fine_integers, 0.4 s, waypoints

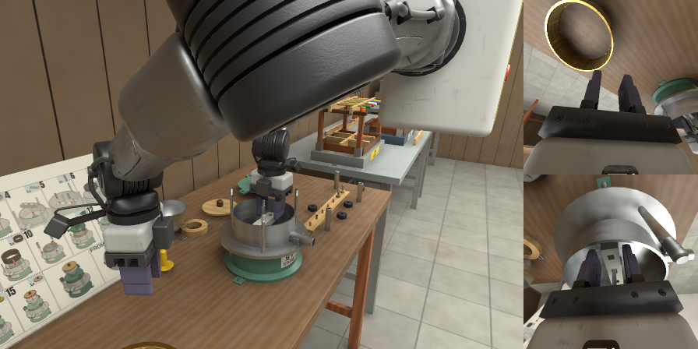R 336 105 124, 1 0 -100, -100 -4 -1, 36. L 305 522 190, -1 0 -100, 53 -85 0, 30. Base. Camera -71 789 505, 50 -79 -34, -84 -54 1
33644,10479,12417,-22646,21709,-101,3590,30501,52153,18952,-30195,-8631,91,2981,0,0,0

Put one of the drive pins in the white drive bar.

33864,9901,19132,-22709,21675,-68,2790,30535,52146,18958,-30198,-8664,100,2981,-4,5,0
